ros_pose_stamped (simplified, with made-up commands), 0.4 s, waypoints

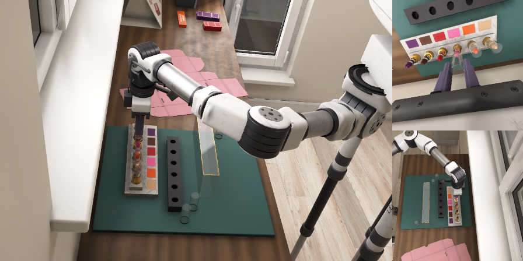R 798 -78 958, 1 1 -100, -1 100 0, 23. Base. Camera 803 848 1723, -14 -76 -63, -99 7 13
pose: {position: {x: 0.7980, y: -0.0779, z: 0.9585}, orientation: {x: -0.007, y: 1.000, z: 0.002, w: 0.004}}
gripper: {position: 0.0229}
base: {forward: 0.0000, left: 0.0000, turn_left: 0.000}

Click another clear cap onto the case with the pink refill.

pose: {position: {x: 0.7984, y: -0.0789, z: 0.9317}, orientation: {x: -0.008, y: 1.000, z: 0.002, w: 0.004}}
gripper: {position: 0.0000}
